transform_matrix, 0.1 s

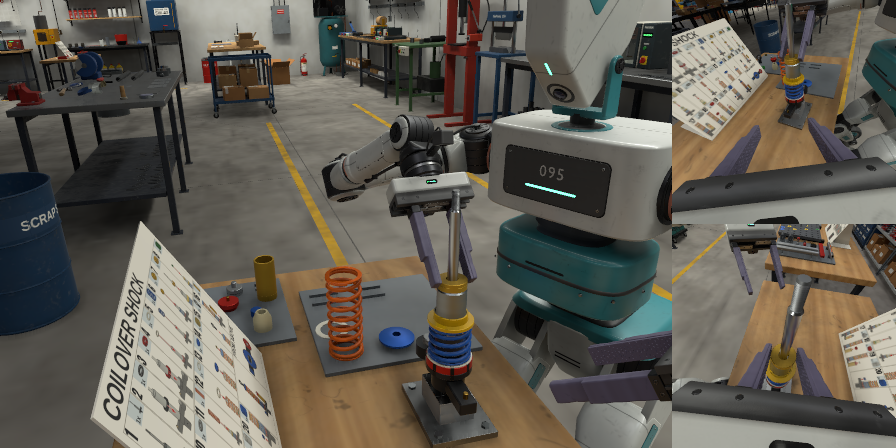R 427 27 978, 29 65 -70, 91 -41 0, 45. L 450 256 947, 8 -82 -57, -99 -10 0, 88. Base. Camera 983 513 1357, -54 -76 -37, -81 59 -4
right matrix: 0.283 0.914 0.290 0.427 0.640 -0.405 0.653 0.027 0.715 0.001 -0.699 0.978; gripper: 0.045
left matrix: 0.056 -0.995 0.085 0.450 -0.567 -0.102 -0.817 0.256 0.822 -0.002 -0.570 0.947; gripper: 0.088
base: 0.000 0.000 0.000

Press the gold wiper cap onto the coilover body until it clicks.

right matrix: 0.288 0.914 0.285 0.428 0.648 -0.406 0.645 0.027 0.705 -0.001 -0.709 0.970; gripper: 0.035
left matrix: 0.057 -0.995 0.084 0.450 -0.567 -0.102 -0.818 0.256 0.822 -0.001 -0.570 0.947
